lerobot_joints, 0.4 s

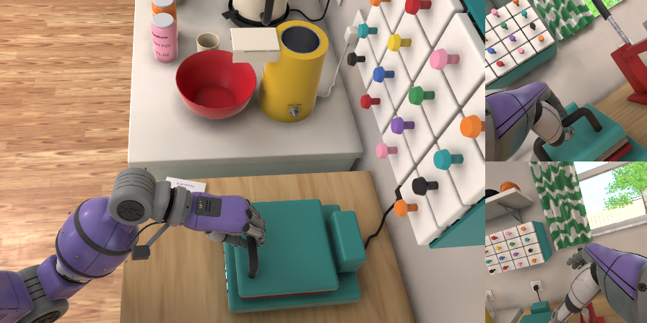R joints 110 36 -61 141 -144 87 -56, 436 35 377, 41 74 -53, 90 -27 33, 96, tips 15 -12 123, 21 106 124, 4 106 125, -13 107 122. L joints 35 10 26 123 -141 72 158, 533 299 132, 57 -12 -82, -81 12 -58, 1, tips 16 -34 122, 17 -57 123, 7 -44 72, -10 -40 64. Torso joints 461. Camera 432 19 838, 12 53 -84, 99 -10 8
{"right_j1.pos": 110.3, "right_j2.pos": 36.0, "right_j3.pos": -60.7, "right_j4.pos": 141.4, "right_j5.pos": -143.8, "right_j6.pos": 86.9, "right_j7.pos": -56.3, "right_grip.pos": 100, "right_thumb_x.pos": 14.9, "right_thumb_y.pos": -12.0, "right_thumb_z.pos": 123.1, "right_index_x.pos": 21.1, "right_index_y.pos": 105.6, "right_index_z.pos": 124.2, "right_middle_x.pos": 3.9, "right_middle_y.pos": 106.3, "right_middle_z.pos": 125.3, "right_ring_x.pos": -12.6, "right_ring_y.pos": 106.7, "right_ring_z.pos": 121.6, "left_j1.pos": 34.9, "left_j2.pos": 9.8, "left_j3.pos": 26.2, "left_j4.pos": 122.5, "left_j5.pos": -141.0, "left_j6.pos": 72.4, "left_j7.pos": 158.3, "left_grip.pos": 1, "left_thumb_x.pos": 15.8, "left_thumb_y.pos": -34.2, "left_thumb_z.pos": 122.4, "left_index_x.pos": 16.6, "left_index_y.pos": -57.1, "left_index_z.pos": 122.7, "left_middle_x.pos": 6.7, "left_middle_y.pos": -43.5, "left_middle_z.pos": 72.0, "left_ring_x.pos": -10.1, "left_ring_y.pos": -40.3, "left_ring_z.pos": 64.1, "t1.pos": 461.0}

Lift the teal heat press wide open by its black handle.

{"right_j1.pos": 110.3, "right_j2.pos": 36.0, "right_j3.pos": -60.7, "right_j4.pos": 141.3, "right_j5.pos": -143.8, "right_j6.pos": 86.9, "right_j7.pos": -56.3, "right_grip.pos": 100, "right_thumb_x.pos": 14.9, "right_thumb_y.pos": -12.0, "right_thumb_z.pos": 123.1, "right_index_x.pos": 21.1, "right_index_y.pos": 105.6, "right_index_z.pos": 124.3, "right_middle_x.pos": 3.9, "right_middle_y.pos": 106.3, "right_middle_z.pos": 125.3, "right_ring_x.pos": -12.6, "right_ring_y.pos": 106.7, "right_ring_z.pos": 121.6, "left_j1.pos": 34.9, "left_j2.pos": 9.4, "left_j3.pos": 25.8, "left_j4.pos": 121.8, "left_j5.pos": -141.5, "left_j6.pos": 71.5, "left_j7.pos": 157.7, "left_grip.pos": 14, "left_thumb_x.pos": 14.7, "left_thumb_y.pos": -25.7, "left_thumb_z.pos": 124.6, "left_index_x.pos": 15.2, "left_index_y.pos": -66.3, "left_index_z.pos": 125.5, "left_middle_x.pos": 5.8, "left_middle_y.pos": -43.4, "left_middle_z.pos": 74.4, "left_ring_x.pos": -9.9, "left_ring_y.pos": -39.8, "left_ring_z.pos": 66.5, "t1.pos": 461.1}
